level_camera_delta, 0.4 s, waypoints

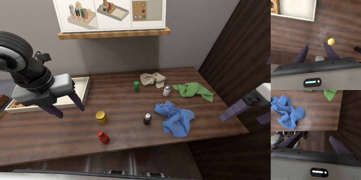R 401 345 159, 1 100 0, 100 -1 -5, 128. L -260 355 198, -3 100 5, 92 1 40, 70. Base. Head 3 49. Camera 1303, 0 75 66, 100 0 0

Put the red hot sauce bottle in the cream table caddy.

R500500500 L611528435494502497500 B500500500 E500499
